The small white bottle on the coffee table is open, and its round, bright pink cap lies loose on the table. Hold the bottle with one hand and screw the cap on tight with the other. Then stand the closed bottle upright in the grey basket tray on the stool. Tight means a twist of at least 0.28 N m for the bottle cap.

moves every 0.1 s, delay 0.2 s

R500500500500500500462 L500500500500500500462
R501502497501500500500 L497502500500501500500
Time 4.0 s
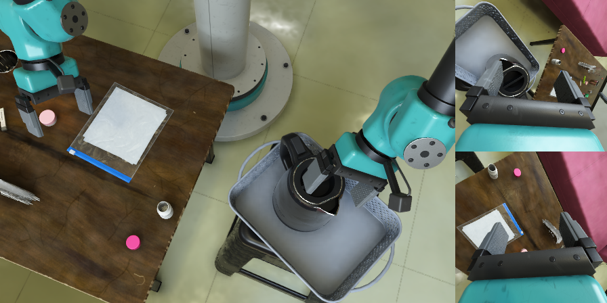C570 R424681330507579439436457437094 L545681298457580458410458513094

R502506494502500500500 L492504501499504500500
R503510490504499500500 L486508502499507500500
R504514486505498500500 L481511503498509500500
R505518482506498499500 L474514503497512500500
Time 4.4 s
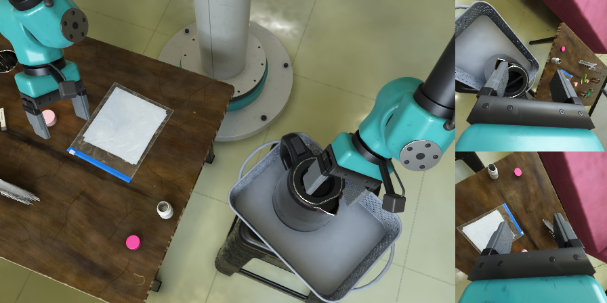C570 R425683328507581442436459435065 L542683299454580460411458518067

R506521479507499498500 L470517504497514500500
R508525475508498496500 L466521505496516500500
R509527474507497493500 L464521505494517500500
R508525476506498492500 L467519504495515501500
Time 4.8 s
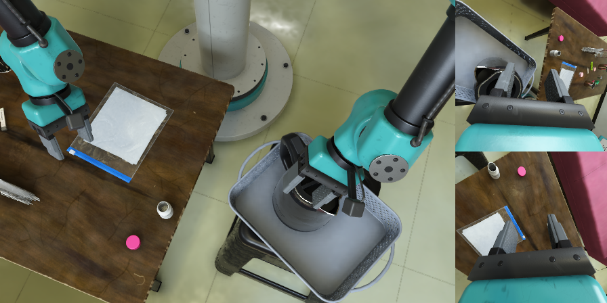C570 R428693319511586451437468429056 L529690300447578467417460538056

R506519482504499494500 L475515503496511501500
R506515484502499494500 L479512502496509501500
R506514484502498494500 L479512503496509501500
R508517482501498492500 L475516503495511501500
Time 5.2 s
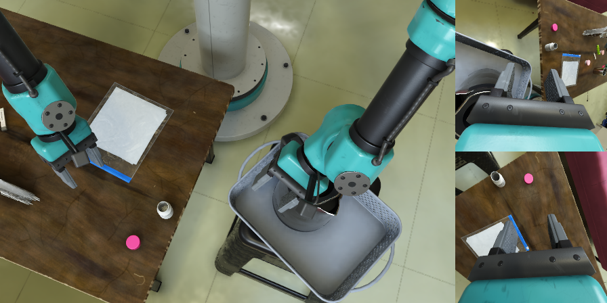C570 R431702310521588458436480426056 L516697302440575472426462556056

R509521478500498489500 L468521503493514501500
R510524476499498487500 L462524504491516502500
R511525477498497487500 L462525504490515503500
R510525478496497487500 L463525504490514503500
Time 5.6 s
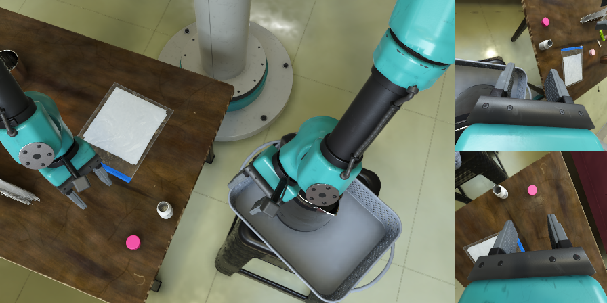C570 R435711301535584460436490424056 L503706303434571477440468573056

R510524479495498486500 L464526503489514502500
R509522481494498487500 L465527503489514502500
R509520484494498489500 L467527503489513503500
R508518487494499490500 L470525502489511503500
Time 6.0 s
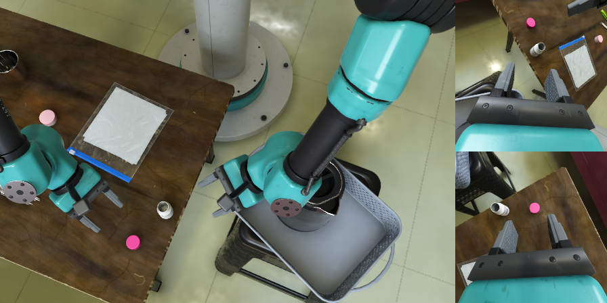C570 R440722292553573457438498422056 L487717304427566482459479589056

R508516489494499491500 L474523501490509503500
R506514492495500493500 L479521500491507502500
R505512494495500494500 L484519499492506502500
R504509495496500495500 L488516499493504502500
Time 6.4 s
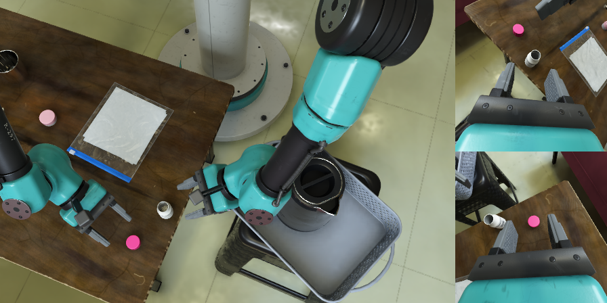C570 R443729288562562452439500421056 L475728305422560483473492596056

R503508497497500496500 L491513499494503501500
R503505498 L495508499
R501502499499500499500
hold
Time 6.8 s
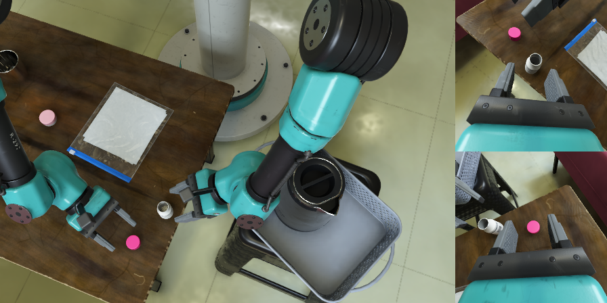C570 R445732286566556450439500421056 L471734304420558482478500598056

hold
R503506499 L497506501
R506512498 L492512502
R508516497 L490515501
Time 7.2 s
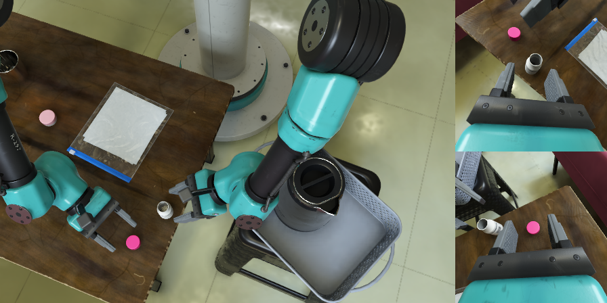C570 R445733286566556449439500421056 L470735304420558482478500598056

R507516496 L490516501
R507516497 L491515500
R505513497 L492513500
R504509498 L494510499
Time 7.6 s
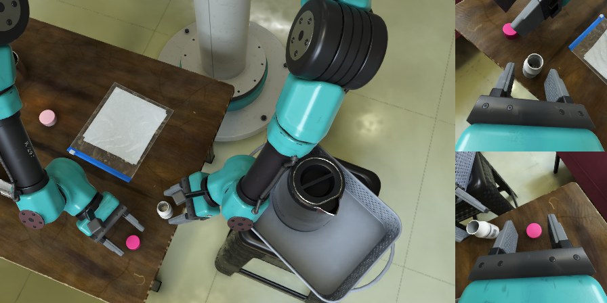C570 R449740284566556449439500421056 L466741305420558482478500598056

R502506498 L496507500
R501503499 L499503500
R501501500
L500500500
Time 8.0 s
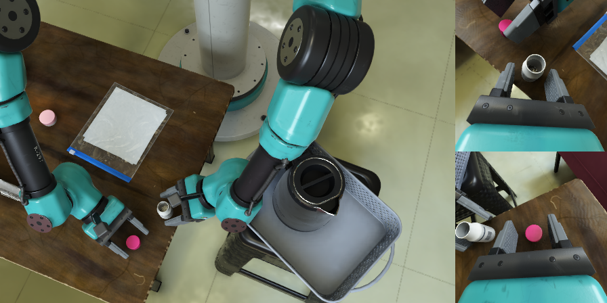C570 R450743284566556449439500421056 L464744304420558482478500598056

hold
R500500500500500500470 L500500500500500500469
hold
hold
hold
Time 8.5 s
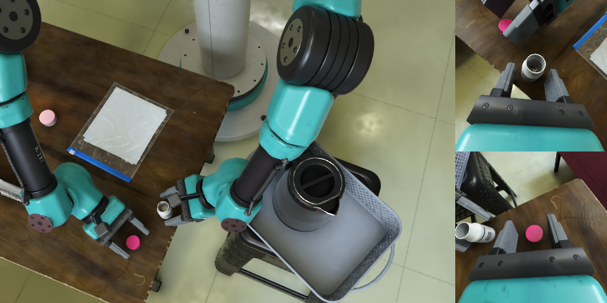C570 R450743284566556449439500421046 L464744304420558482478500598046

hold
hold
hold
R500500500500500500493
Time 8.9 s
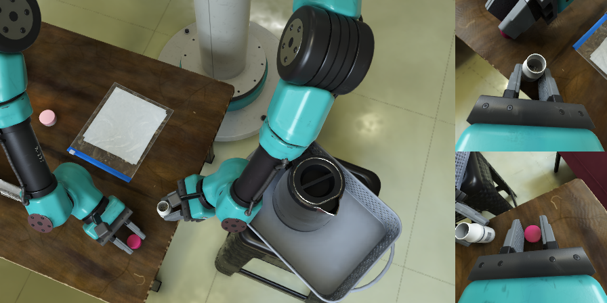C570 R450743284566556449439500421031 L464744304420558482478500598032

R500500500500500500504 L500500500500500500490
hold
hold
hold
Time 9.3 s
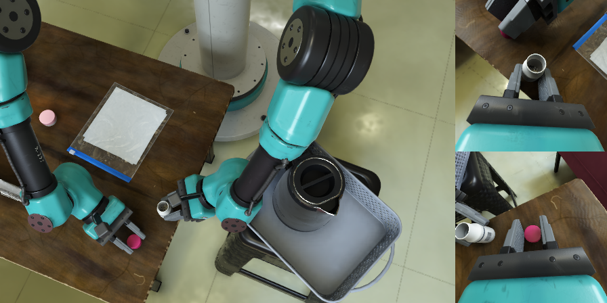C570 R450743284566556449439500421031 L464744304420558482478500598032

hold
R500492500500499500500 L500494500500502500500
R500482501500497500500 L500487501500505500500
R499472504500492500500 L499482501500510500500
R499466507500486500500 L499481502500515500500
R500461510501481500500 L500480503500520500500
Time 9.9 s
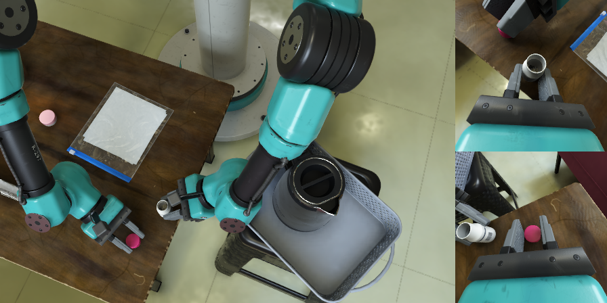C570 R450738284568556452442500419031 L464741305419557486483500599032

R500460513501477500500 L500478504500523500500
R499462515500476500500 L499479504500523499500
R499462516500475500500 L499479504500524499500
R500464517501475500500 L499480504500524499500
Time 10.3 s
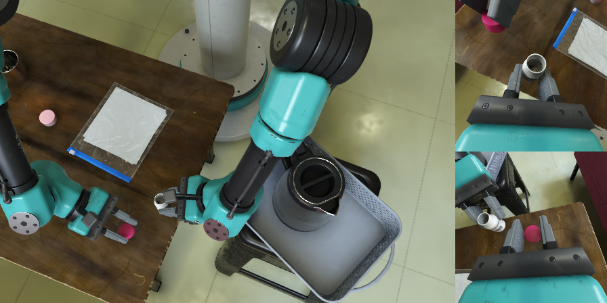C570 R449721289579556473468500405031 L464732306419557511514500599032

R500465519501476500500 L499480504500524500500
R501466521500477500500 L499480504500523500500
R503467521500478500500 L499481503500521500500
R506472521500480500500 L498482502501518500500
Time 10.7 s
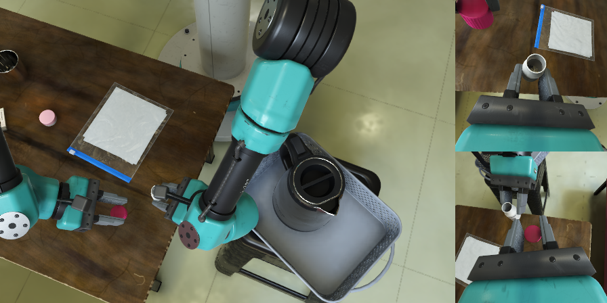C570 R449705297583556502503500400031 L464723308428557539548500588032

R510478521500483500500 L497483502501516500500
R512488517500488500500 L497486502500512500500
R514497513501492500500 L498489502500508500500
R509500507501495500500 L498494501500505500500
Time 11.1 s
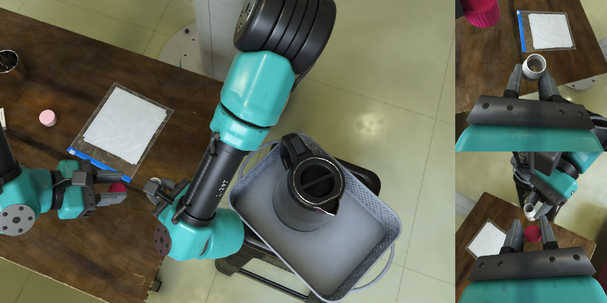C570 R452694306579556524530499405031 L463715309441557557570500572032

hold
hold
hold
hold
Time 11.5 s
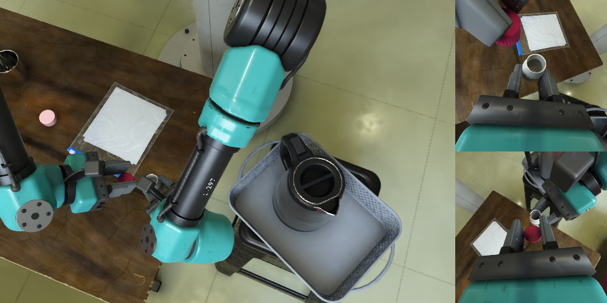C570 R455694308577556529535500406031 L462713309445557561574500567032

hold
R511501502
R522501504
R523502504
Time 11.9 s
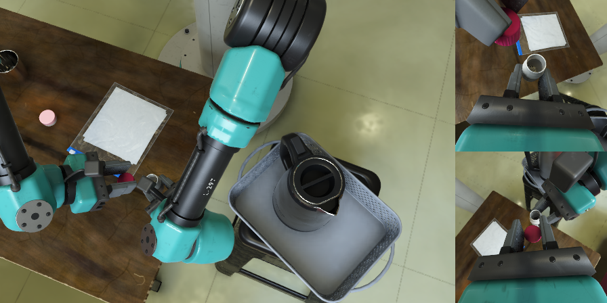C570 R455694308578556529535500406031 L462713309445557560574500567032

R518503503
R514504503
R509505502
hold
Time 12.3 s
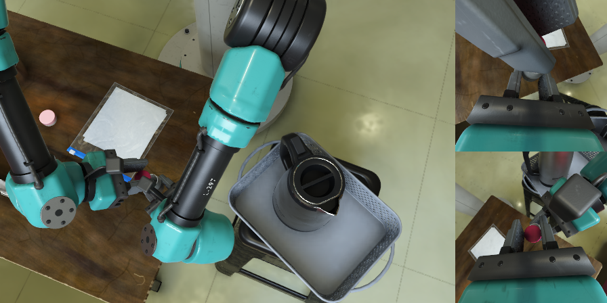C570 R465695310577556529535500406031 L462713309445557560574500567032

R501501500
hold
hold
hold
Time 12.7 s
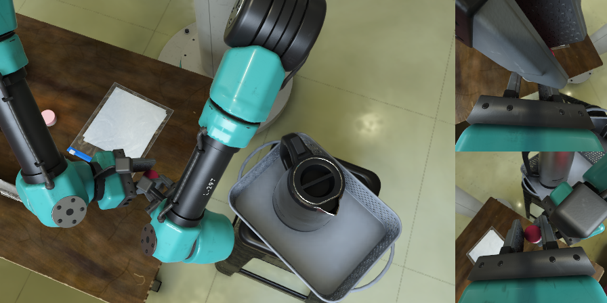C570 R466696310577556529535500406031 L462713309445557560574500567032

R500501500
R500503500500499500500
R499504500500497500500
R499504501500494500500
R500503501500489500500
R500504501500484500500
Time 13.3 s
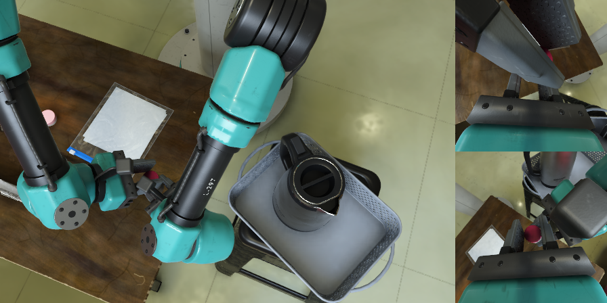C570 R466698311576556533540500408031 L462713309445557560574500567032

R500504502500482500500
R499503502500483500500
R499503501500486500500
R500503500500491500500
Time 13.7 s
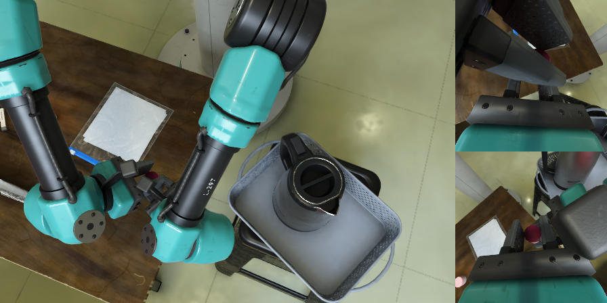C570 R466699311566556551561500421031 L462713309445557560574500567032

R500502500
hold
hold
R500501500500505500500 L500499501500495500500
R501501499500511500500 L501499501500489500500
